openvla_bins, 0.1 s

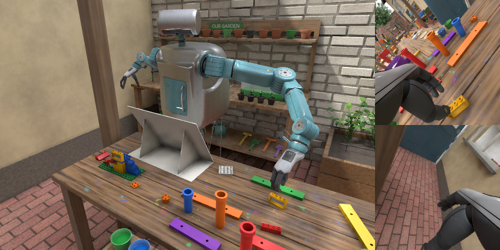R -419 -286 1788, 2 92 40, -90 19 -39, 96, tips 15 -12 123, 21 106 124, 4 106 125. L 338 220 885, 2 92 39, 72 -28 63, 28, tips 15 -25 124, 24 -68 126, 6 -68 125. Base. Camera 654, -2 -92 -40

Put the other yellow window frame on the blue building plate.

128 128 128 128 128 128 255 128 128 128 128 128 128 128 128 128 127 129 128 128 128 128 74 128 128 128 128 128 128 128 128 128 128 128 128
